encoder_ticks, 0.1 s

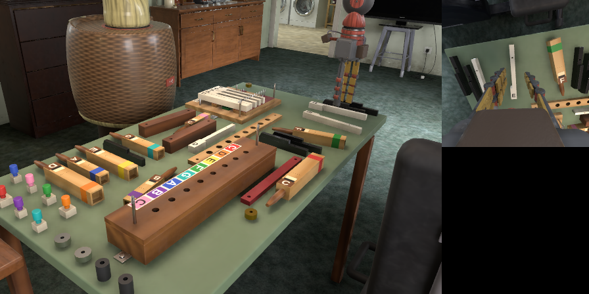R joints 3 55 19 50 0 55 19, 813 -41 102, 1 -1 -100, -37 -93 0, 45. Torso joints 265. Base. Camera 853 -1209 468, -31 84 -44, 93 36 3
2082,2675,2264,2620,2044,2670,2265,45,265,0,0,2048

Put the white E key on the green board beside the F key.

2080,2675,2268,2623,2044,2665,2268,22,265,0,0,2048
